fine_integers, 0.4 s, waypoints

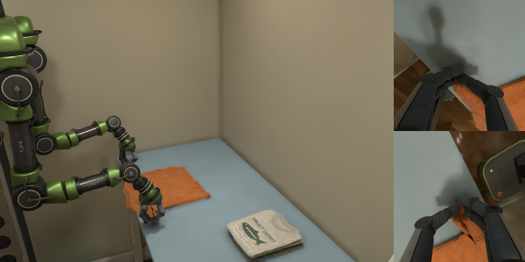R 443 -239 822, 0 0 -100, -91 42 0, 0, tips 0 -6 142, 12 7 144, -12 7 145. L 442 270 822, 0 0 -100, 77 -64 0, 0, tips 0 4 141, 12 -1 142, -12 -8 145. Base. Camera 239 -1366 1693, 31 86 -39, 94 -35 -3
44327,-23855,82188,-16881,26492,54,0,0,-581,14200,1151,658,14417,-1152,721,14457,44238,27011,82199,-28432,-13291,0,0,0,398,14081,1152,-104,14227,-1151,-829,14519,0,0,0

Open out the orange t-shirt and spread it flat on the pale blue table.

46797,-23735,82061,-16885,26500,40,0,0,1208,13152,1151,-838,13627,-1151,-916,13647,46784,26904,82111,-28516,-13326,8,0,0,-1172,13203,1152,896,13668,-1152,962,13655,7,0,1
